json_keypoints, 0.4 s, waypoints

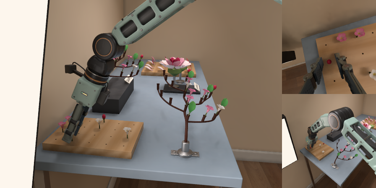R 773 -76 53, 43 -2 -90, -2 -100 1, 35. Base. Camera 472 582 401, 14 -94 -31, -99 -15 1
{"arm": {"points": [720.9, -73.5, 161.4, 773.6, -48.4, 53.0, 772.3, -103.7, 53.7]}, "base": [0.0, 0.0, 0.000]}

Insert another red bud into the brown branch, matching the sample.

{"arm": {"points": [720.9, -73.6, 161.8, 773.3, -61.5, 53.5, 772.6, -90.9, 53.9]}, "base": [-0.1, -0.2, 0.000]}
